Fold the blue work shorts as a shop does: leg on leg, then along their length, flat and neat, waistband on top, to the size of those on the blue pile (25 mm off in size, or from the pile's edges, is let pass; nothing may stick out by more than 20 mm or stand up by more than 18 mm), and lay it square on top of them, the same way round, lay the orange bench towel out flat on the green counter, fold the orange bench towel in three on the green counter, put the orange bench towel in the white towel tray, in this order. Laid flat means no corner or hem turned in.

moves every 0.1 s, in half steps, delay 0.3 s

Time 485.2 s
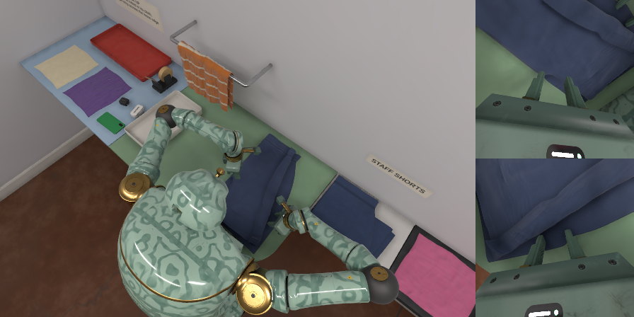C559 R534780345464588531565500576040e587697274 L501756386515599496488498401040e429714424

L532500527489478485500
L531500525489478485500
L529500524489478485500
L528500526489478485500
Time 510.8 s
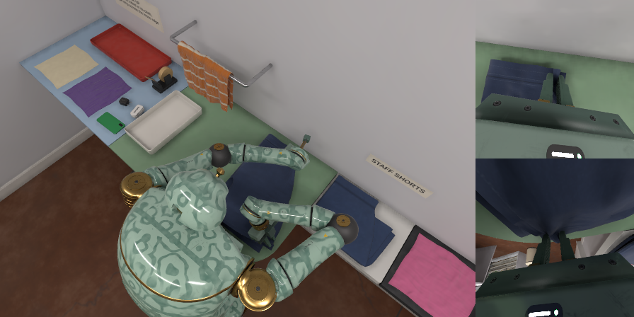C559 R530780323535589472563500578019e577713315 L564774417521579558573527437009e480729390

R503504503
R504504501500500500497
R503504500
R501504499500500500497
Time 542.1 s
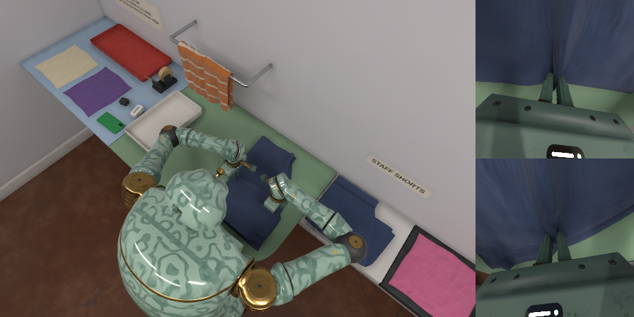C559 R535779357500600500566500575011e583719303 L494779392500600500434500425009e428739420

R499462499 L499462501
R500462500 L500462500
R501464499 L500464500
R501470499 L500470500
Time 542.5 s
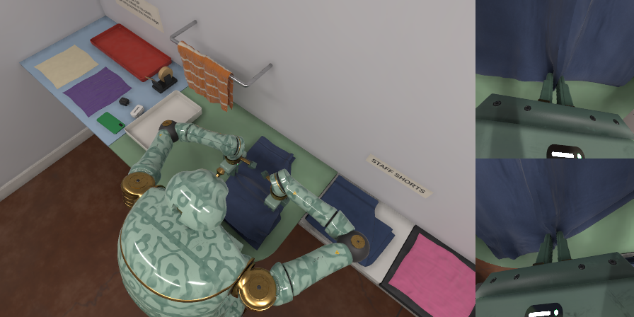C559 R535771357500600499566500575011e583714303 L493771393500600500434499425009e428732422

R500478497 L499478499
R499484499 L499484499e506494500
hold
R500496500
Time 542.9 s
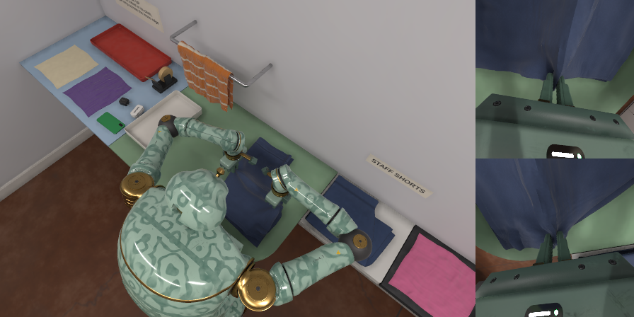C559 R535765357500600499566501575011e583711303 L494765393499600500434499424009e429726423

hold
hold
hold
R499496499 L499494499e500484500
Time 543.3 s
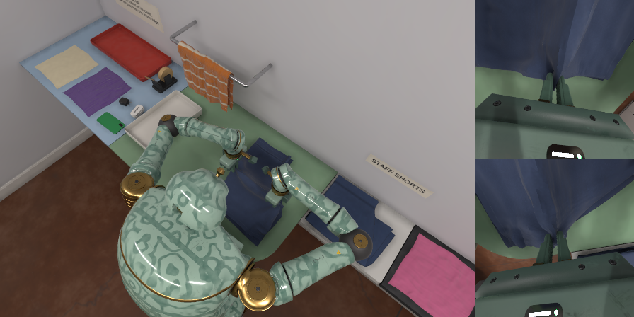C559 R535763357500600499566501575011e583710303 L494764393499600500434499425009e429727423

R499486499e497484497 L500484497e496462499
R499476499e493468493 L500474497e493448496
R497468497501500499500e491458492 L497466497e490440493
R497460497e490454491 L497460497e490436491
R499452499e488448489 L499452499500500500500e491432489
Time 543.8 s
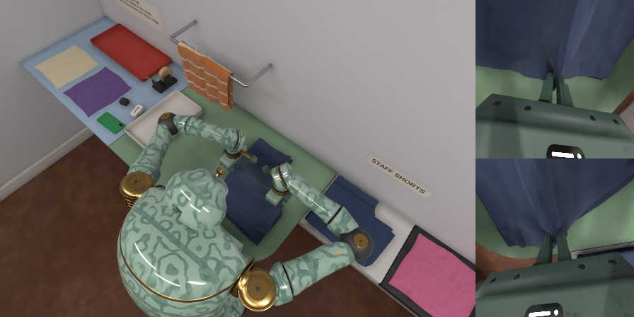C559 R535761357500600499566501575011e582706302 L494762393499600500434499424009e429720423

R499448499e488444489 L499446499e492430488
R499450499e488448489 L499450499e492436488
R500456500e488452489 L499456499e492444488
R501460499e490452491 L500458500e492448488
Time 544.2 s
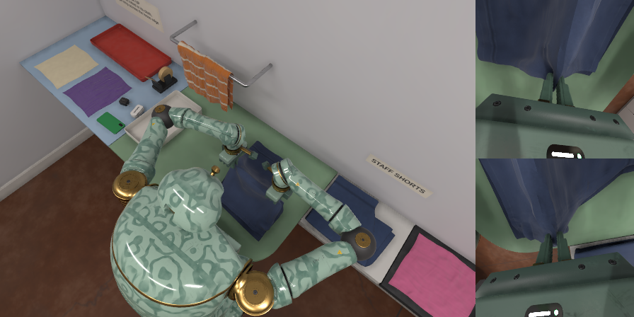C559 R535752357500600500566500575011e580695300 L493752393499600500434500425009e427705420

R500458497e490454491 L499458499e494450489
R499460499e491456492 L500460497e494452489
R499462499e490458493 L500462497e495456487
R500460500e488454492 L499458499e495452487
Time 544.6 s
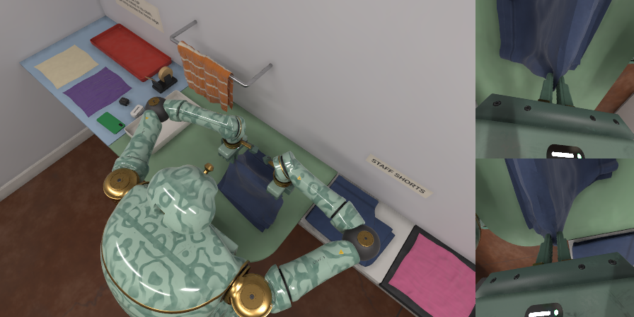C559 R535742357501600500566500575011e577684298 L493742393499600500434500424009e425693418

R500456500e488452492 L499454499e494448489
R499458499e490454493 L499458499e495452490
R499462499e493458493 L500462500e495456490
R500462500e493460493 L500462500e495456490
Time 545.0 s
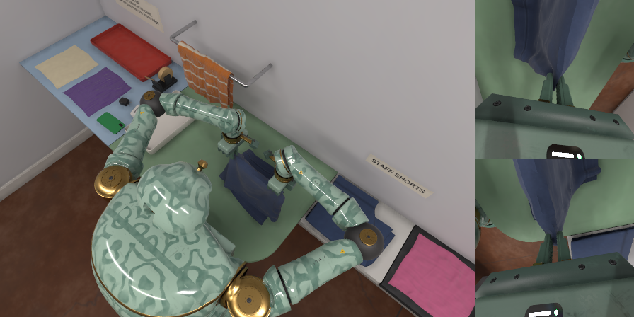C559 R535733357501600500566500575011e575674296 L493734392499600500435500424009e424682415

R500462500e491460495 L499460499e495456490
R499460499e491456495 L499458499e495456490
R499458499e491454495 L500458500e498454490
R500462500e493458493 L500462500e498456490
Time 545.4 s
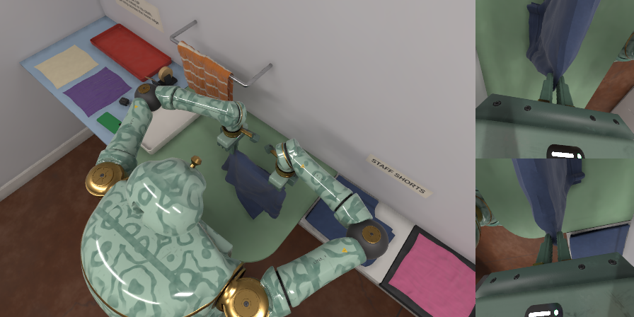C559 R535725357501600500566500575011e573665295 L493725392499600500434500425009e423672413

R500462500e491458495 L499460499e497454492
R499464499e493460496 L499462499e497458492
R499460499e494456495 L500460497e500456492
R500460500e494458495 L501462499e500458492
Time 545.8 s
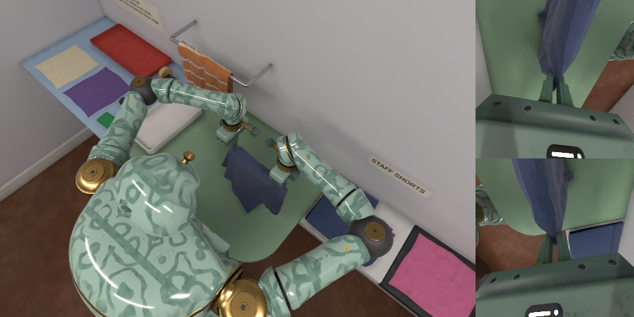C559 R535717357501600500566500575011e571655294 L493717393499600500435500424009e423662411

R500460500e493458496 L500460500e498456490
R500460500e493456496 L500460500e497454492
R499466499e493456496 L499462499e498456493
R499474499e494464497 L499472499e498464493
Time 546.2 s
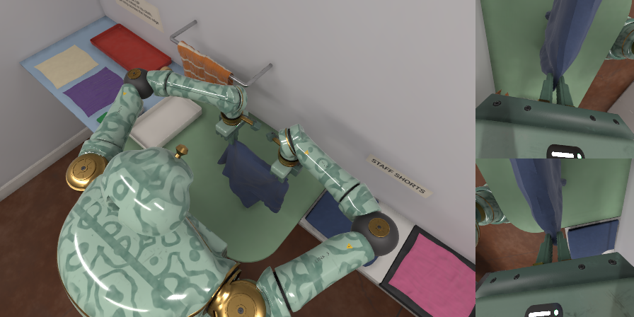C559 R535708357501600500566500575011e569646293 L494709393499600500434500424009e422653409

R500482500e497476497 L500482500499500501500e498474496
R500490500499500501500e500486500 L500490500e499488499
Le500498500
hold
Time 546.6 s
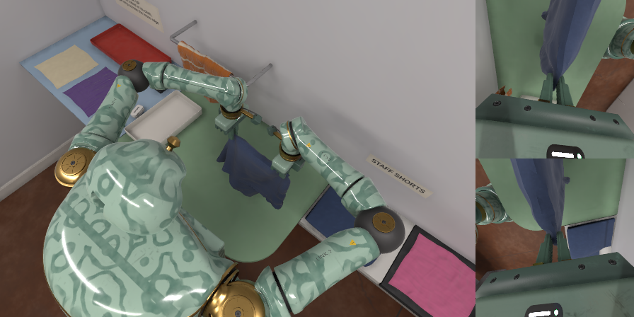C559 R535701357501600500566500575011e568639293 L494702393499600500434500424009e422645408

hold
hold
R500498497
hold
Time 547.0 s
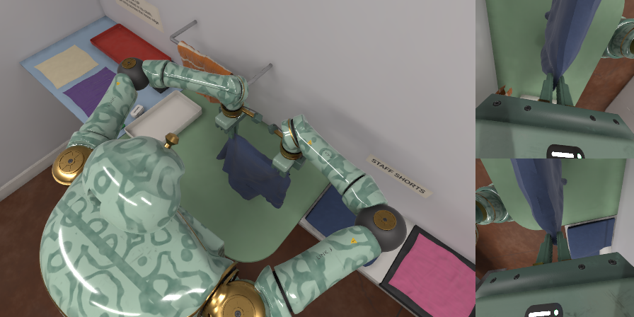C559 R535701357500600499566501575011e568638293 L494702393499600500434499425009e422645408

hold
hold
hold
hold
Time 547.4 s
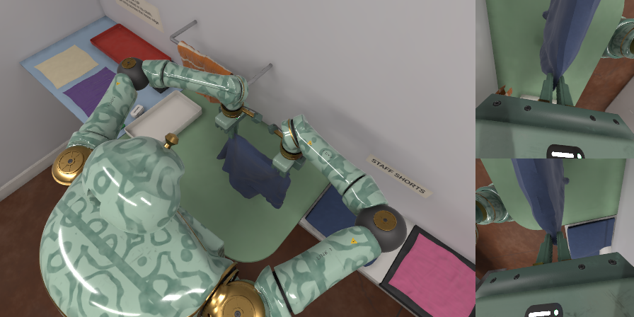C559 R535701357500600499566501575011e568638293 L494701393499600500434499425009e422645408

hold
hold
hold
hold
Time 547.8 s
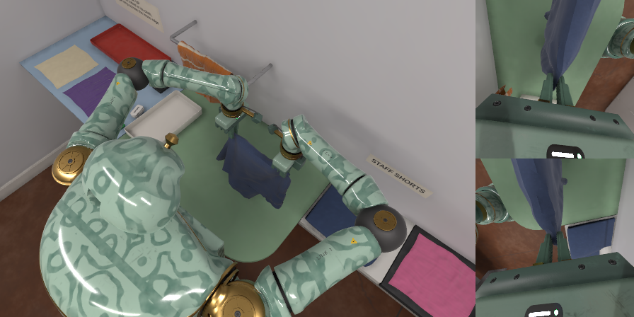C559 R535701357500600499566501575011e568638293 L494701393499600500434499425009e422645408

hold
hold
hold
hold
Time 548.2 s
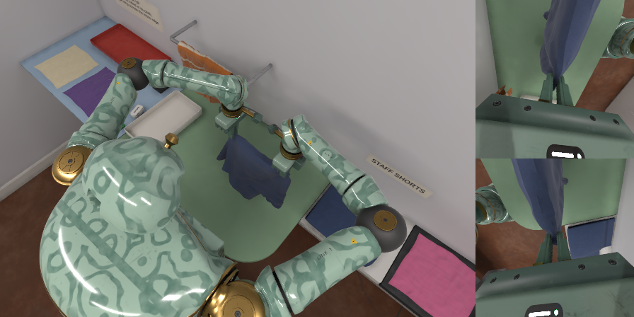C559 R535701357500600499566501575011e568638293 L494701393499600500434499425009e422645408

hold
hold
hold
hold
hold
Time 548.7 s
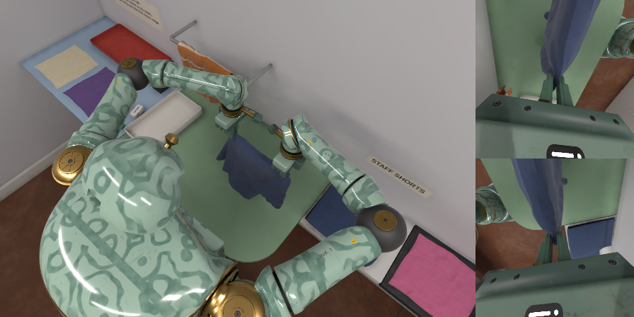C559 R535701357500600499566501575011e568638293 L494701393499600500434499425009e422645408

hold
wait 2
B500499495
B501497484
B502494469
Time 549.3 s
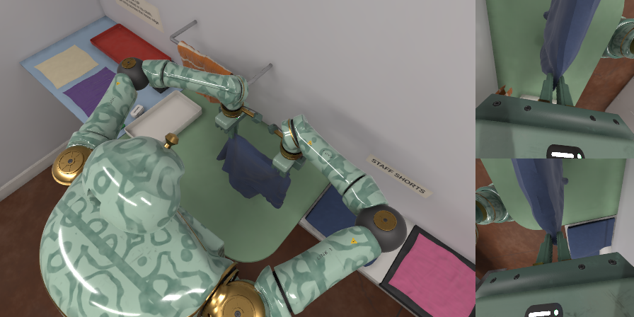C559 R535701357500600499566501575011e568638293 L494701393499600500434499425009e422645408

B503491455
B504489444
B505487435
B505486431
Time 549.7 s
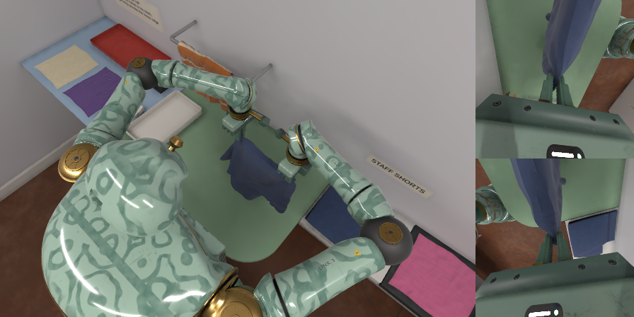C559 R543701348500600499572501569011e570638282 L505701387499600500428499430009e435645408

B504486431
B504487434
B504488440
B503490451
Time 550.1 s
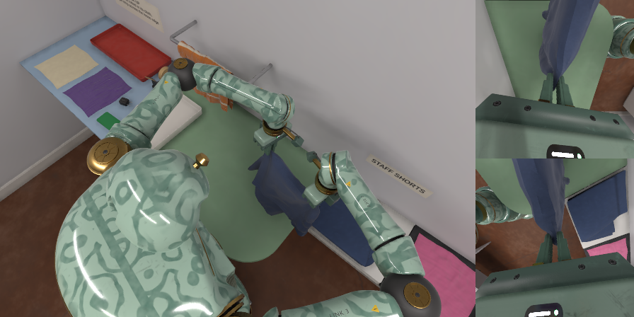C559 R560701325500600499585501553011e572638254 L530701371499600500416499446009e466645406

B502493464
B502496479
hold
hold
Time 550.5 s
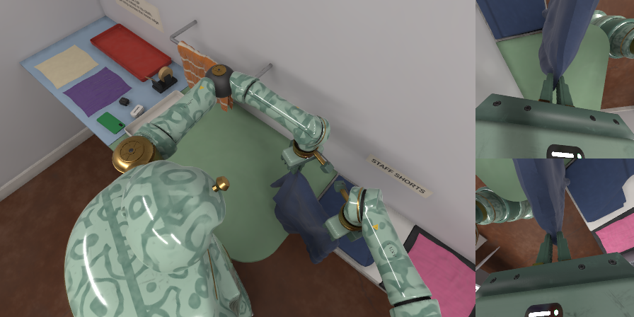C559 R568701305499600499592501540011e570638233 L546701355499600501408499460009e488645399

hold
hold
hold
hold
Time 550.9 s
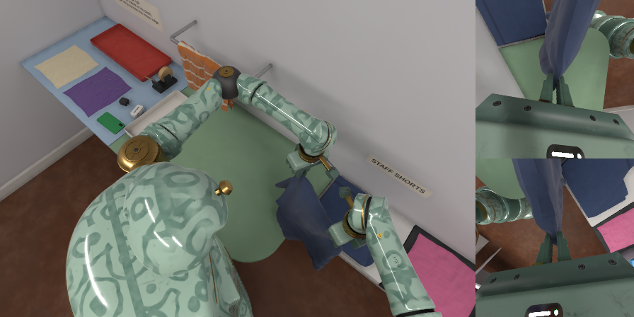C559 R569701304500600499592501539011e570638232 L547701354499600501408499461009e490645399

hold
hold
hold
hold
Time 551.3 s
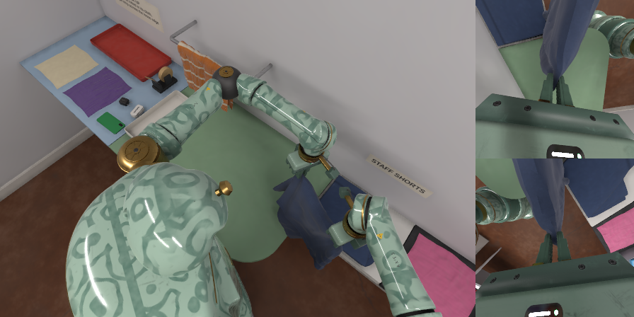C559 R569701304500600499592501539011e570638232 L547701354499600501408499461009e490645399

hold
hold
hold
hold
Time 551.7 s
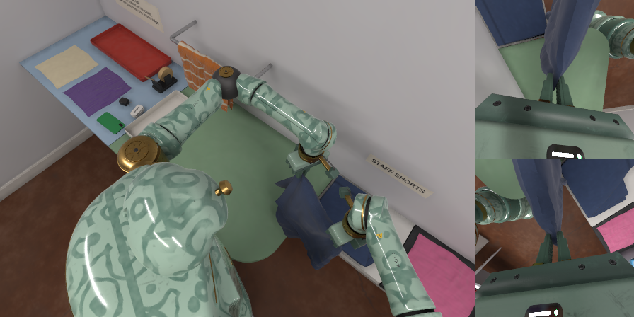C559 R569701304500600499592501539011e570638232 L547701354499600501408499461009e490645399

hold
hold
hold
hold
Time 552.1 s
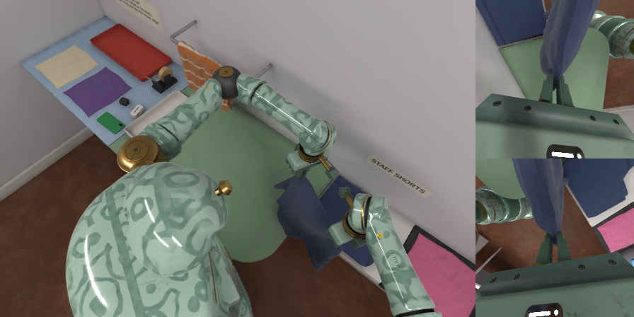C559 R569701304500600499592501539011e570638232 L547701354499600501408499461009e490645399

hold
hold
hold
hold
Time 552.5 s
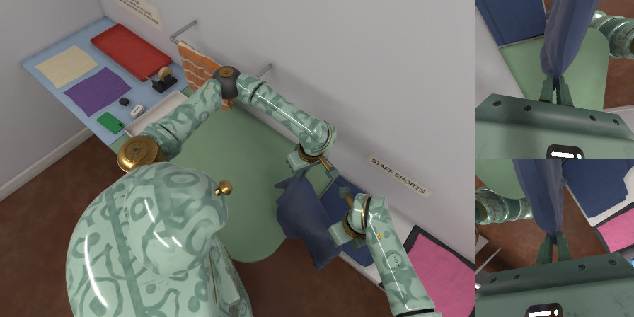C559 R569701304500600499592501539011e570638232 L547701354499600501408499461009e490645399

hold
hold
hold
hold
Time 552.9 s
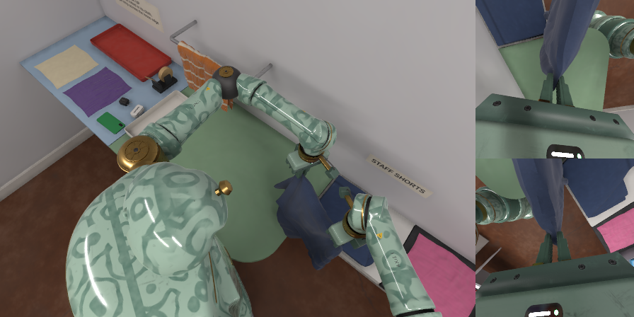C559 R569701304500600499592501539011e570638232 L547701354499600501408499461009e490645399

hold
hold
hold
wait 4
R510498501501498499500 L504498498501498499500
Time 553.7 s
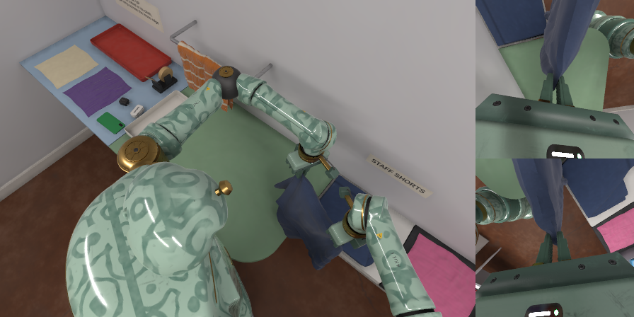C559 R569701304500600499592501539011e570638232 L547701354499600501408499461009e490645399

R521498503503496497500 L511498497503496497500
R534498504504494496500 L520498493503494494500
R544498508505492491500 L527496492504492493500
R554498509507490490500 L532496491505490491500
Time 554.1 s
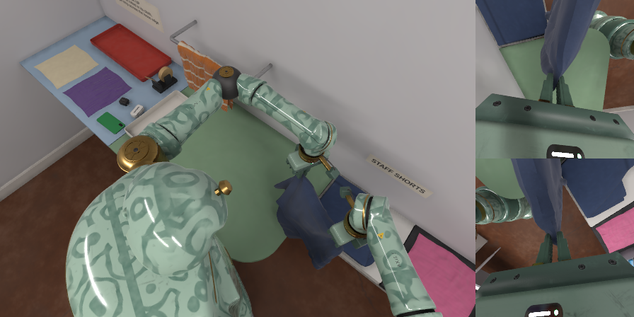C559 R571701304500600500592500540011e570638232 L548701354500600502409500460009e491645398

R559498510507488490500 L535496491507488490500
R561498510509488490500 L535496491508488488500
R560498511509488490500 L535496494508488488500
R559498510508488488500 L535498494507488490500
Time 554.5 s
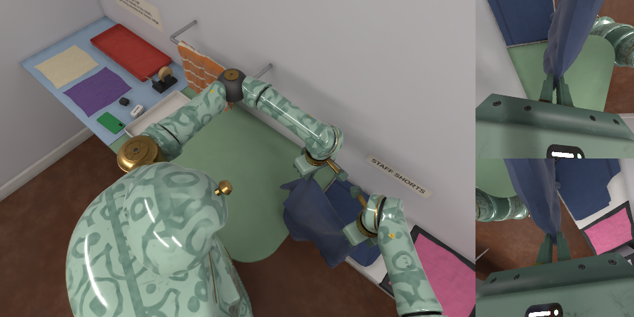C559 R582701306506600504588492547011e570638232 L555701352505600506412507453009e495644394

R556498510508488488500 L534498496507488490500
R554498512508488488495 L531496496508488488500
R552496512508488488495 L530496497506488487500
R546496512508488491500 L528496499505488488500
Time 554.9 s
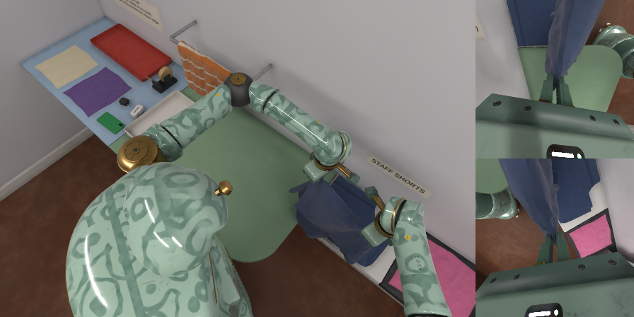C559 R596701308513599511582483554009e570640232 L563701351512599512418517446009e499643390

R545498513508488491500 L528498499507488490500
R543498515508488488500 L528498501508488488500
R539498514508488488500 L526498502508488488500
R536498514508488488500 L523496505507488490500
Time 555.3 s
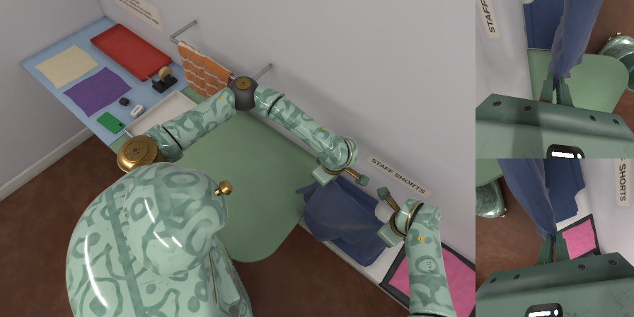C559 R607701311519597518576474560007e570642233 L570701351519597518425526440009e502643386

R533498514508488488500 L520496505507488490500
R529498516509488490500 L517498508508488488500
R525498517509490490500 L517498510508488488500
R522498517509492490500 L516498512508490488500
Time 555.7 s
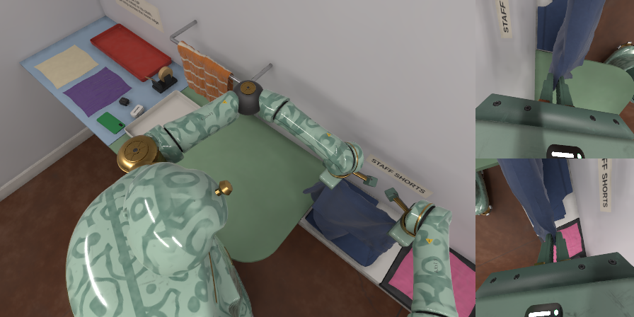C559 R615701314525594525567465565007e571644234 L576701351524594526433535435008e505643382

R519498520511494488500 L513496512512494487500
R517498520515496487500 L512498514515496487500
R515498519516500485500 L512498516516498485500
R515498516516500485500 L513498515516500485500
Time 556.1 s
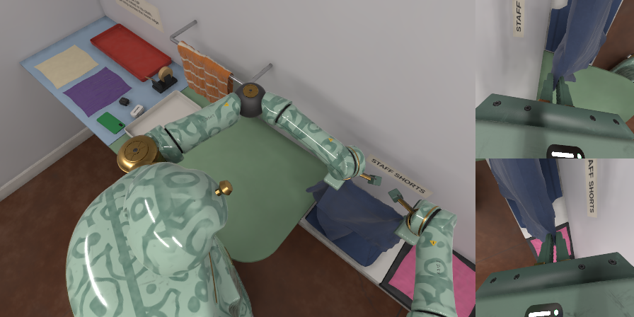C559 R620701318530589534559455567007e571647235 L579701354530589534441545433008e506643381

R515498516516500485500 L513498515516500485500
R515498516518500484500 L514498518516500485500
R513500515518500486500 L514498518518500484500
R512500516518500486500 L514500518518500484500
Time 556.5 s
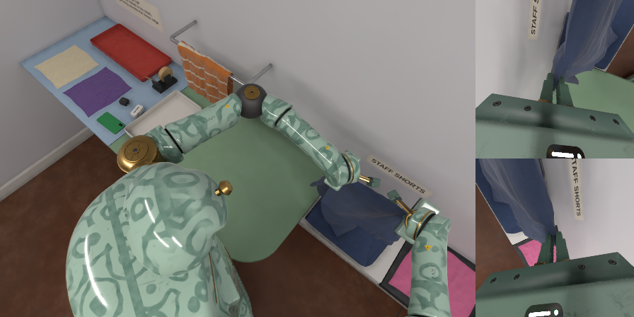C559 R624701323539581544553441561007e571650233 L583701358539581544447559439008e506643380

R512500516516502485500 L512500516516500485500
R511498515516500485500 L512498516516500485500
R511498515516500485500 L512498516516500485500
R512500514516500485500 L513500515516500485500
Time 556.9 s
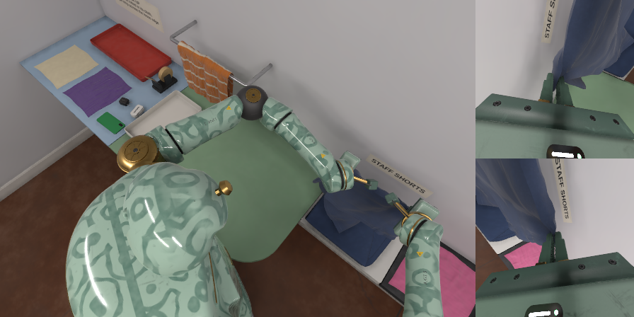C559 R627701326547570554546429552004e571655231 L586701362547570553454571447008e507644379

R512500511516500485500 L511500515519498485500
R512500511518500484500 L509498514519498485500
R509500511519500485500 L510498512516500485500
R509500511518502486500 L509500511516500485500
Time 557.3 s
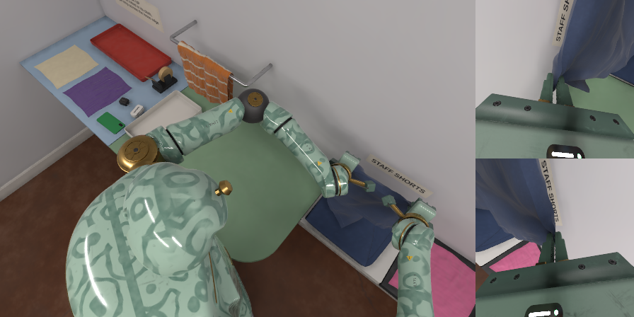C559 R630701329554557562538418543004e570661230 L589701365554557562462582457008e508647378

R509500511516502485500 L508502512518500484500
R508500512518500484500 L508502512518500484500
R506498517518498484500e471592511 L508502510516500485500
R506498514516498485500e449628526 L506502508518500486500
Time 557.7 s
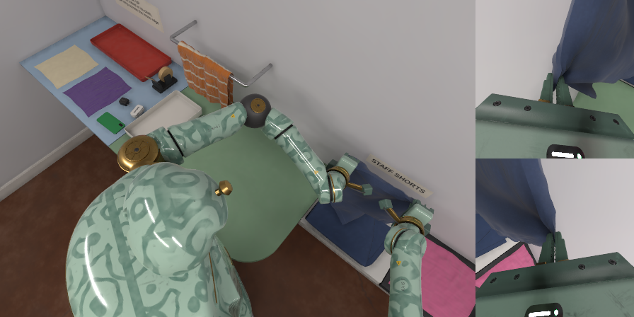C559 R632702332559545567530411534004e569667229 L591702367559545567471589466008e509649377

R511502502516502485500e438624536 L505504510515500487500
R513506501516504485500e444590535 L505504510515500487500
R510508504516504485500e458556532 L506504508516500485500
R507506507518502484500e467538527 L506506508518500484500
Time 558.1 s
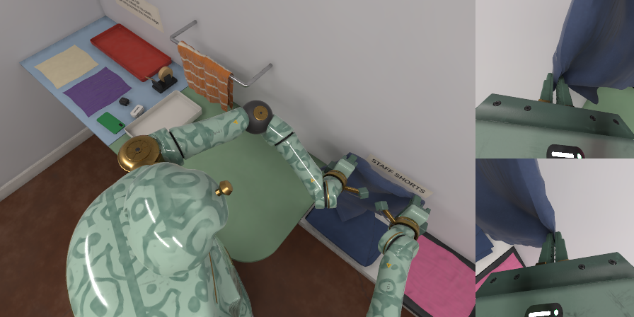C559 R634702335562528573518404521004e560691234 L593703370563528572482596479008e510654374

R507504507518500484500e471530525 L506508508518500486500
R505506507515500487500 L505506507516500488500
R504504504514500488500 L502504507514498488500
R503502503512500490500 L502502504511500488500
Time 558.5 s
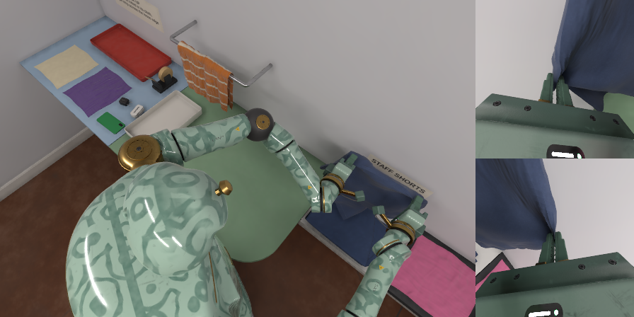C559 R636704336565512575508401509004e553700240 L595704372566512574492599491008e511659371

R501502501510502492500 L501502501510500492500
L500500503
hold
L497498500501500499500
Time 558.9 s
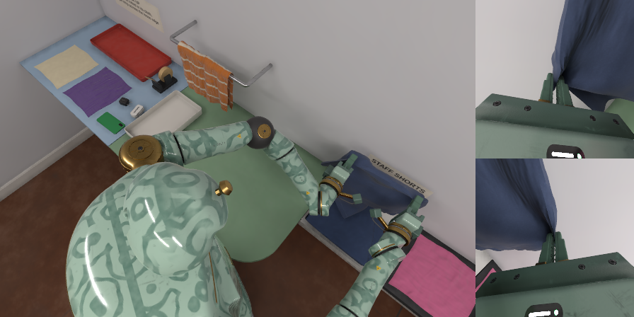C559 R637706337566501575500400501004e550702243 L596706373566501575499600499008e512663368

hold
hold
hold
hold
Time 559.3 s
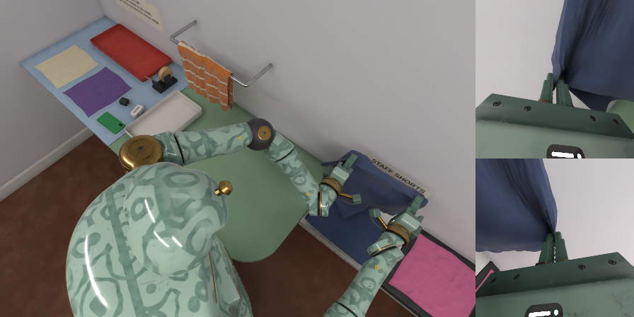C559 R637706337566500575500400500004e550702243 L596706373566500575500600500008e511664368

hold
hold
hold
hold
hold
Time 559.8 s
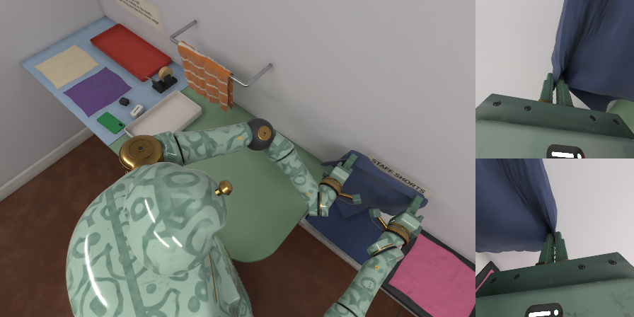C559 R637706337566500575500400500004e550702243 L596706373566500575500600500008e512664368

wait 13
B499502500
B497506500
B495512500
B493518500
B490524500
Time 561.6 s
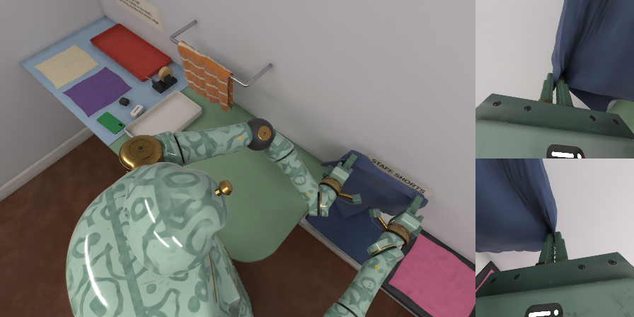C559 R637706337566500575500400500004e549702244 L596706373566500575499600500008e511664369

B487529499
B485533499
B484538500
B482542500
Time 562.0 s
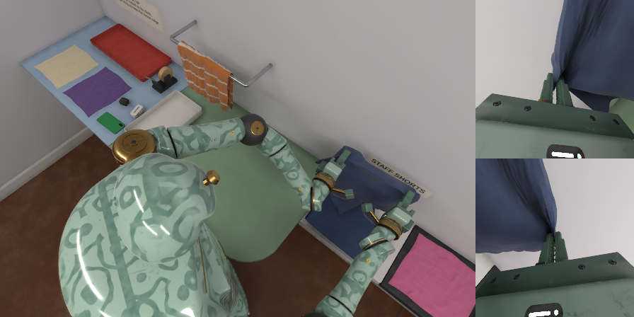C559 R630706344566500575500400500004e541702251 L589706380566500575499600500008e502664376

B481544499
B480547499
R499498499 B479549499
B479549500
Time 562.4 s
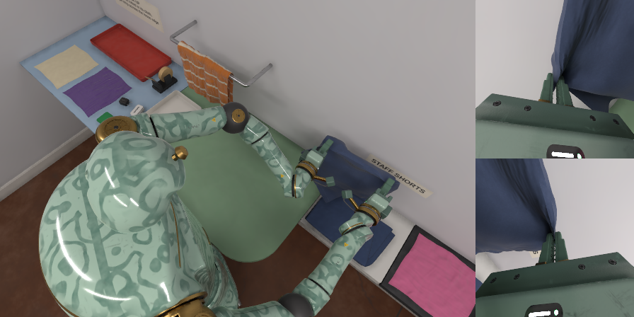C559 R615706356566500575500400500004e526702264 L575706392566500575500600500008e488664388

B479549500
B479549499
B480547499
B481545500
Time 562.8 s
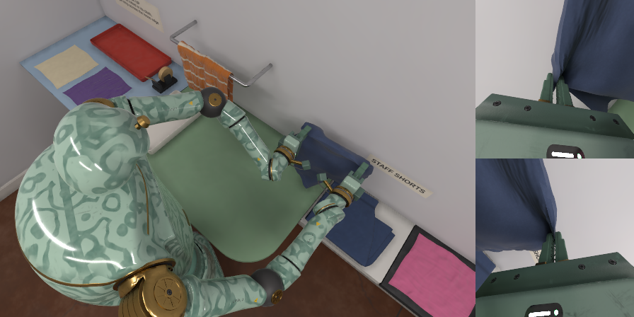C559 R598706371566500575500400500004e509702279 L557706407566500575500600500008e470664404

B482543500
B483539499
B485534499
B487530500
